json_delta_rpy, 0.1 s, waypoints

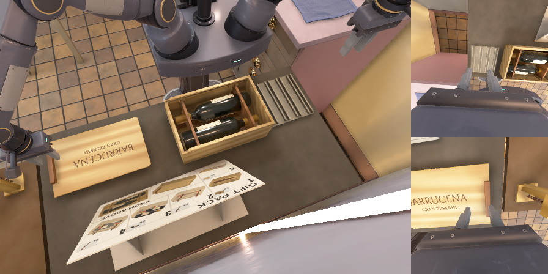R 345 -649 908, 0 1 -100, 1 -100 -1, 41. L 422 248 1157, 0 0 -100, 0 -100 0, 36. Base. Camera 721 -296 1625, -36 17 -92, 34 94 4

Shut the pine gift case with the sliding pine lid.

{"right": {"position": {"x": -0.1, "y": -26.3, "z": -7.4}, "rotation": {"roll": -0.6, "pitch": 0.1, "yaw": -0.2}}, "left": {"position": {"x": 0.0, "y": -0.4, "z": 0.5}, "rotation": {"roll": -0.1, "pitch": -0.2, "yaw": -0.2}}, "base": {"forward": 0.0, "left": -0.1, "turn_left": 0.0}}
